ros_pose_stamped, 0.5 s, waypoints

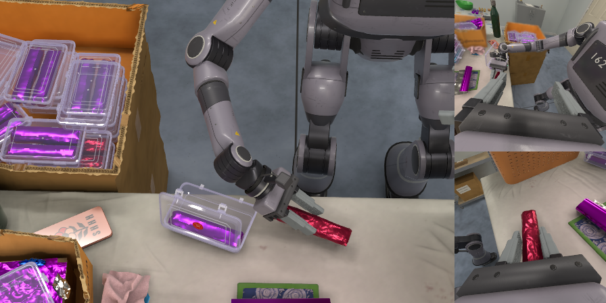R 540 -195 63, 27 78 -56, 94 -33 0, 38. L 435 37 360, -30 -85 -43, -95 31 4, 94. Camera 1276 -286 1448, -54 -6 -84, -6 100 -3
right_pose: {position: {x: 0.5403, y: -0.1953, z: 0.0630}, orientation: {x: -0.721, y: -0.512, z: -0.379, w: 0.272}}
right_gripper: {position: 0.0383}
left_pose: {position: {x: 0.4349, y: 0.0367, z: 0.3602}, orientation: {x: 0.504, y: -0.680, z: 0.300, w: 0.440}}
left_gripper: {position: 0.0940}

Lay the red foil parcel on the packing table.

right_pose: {position: {x: 0.5464, y: -0.1784, z: 0.0361}, orientation: {x: -0.722, y: -0.511, z: -0.380, w: 0.271}}
right_gripper: {position: 0.0543}
left_pose: {position: {x: 0.4348, y: 0.0368, z: 0.3601}, orientation: {x: 0.503, y: -0.680, z: 0.300, w: 0.440}}
